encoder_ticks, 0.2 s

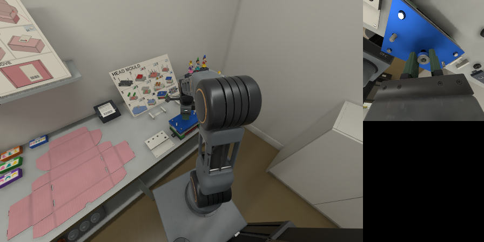R joints 16 7 116 0 56 -74, 421 -105 112, 0 0 -100, 85 -53 0, 26. Torso joints 367. Base. Head -27 49. Camera 9 131 611, 58 -30 -76, -45 -89 0
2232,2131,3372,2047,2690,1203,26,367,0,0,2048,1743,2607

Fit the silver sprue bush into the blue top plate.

2231,2132,3374,2047,2685,1204,0,367,0,0,2048,1743,2607
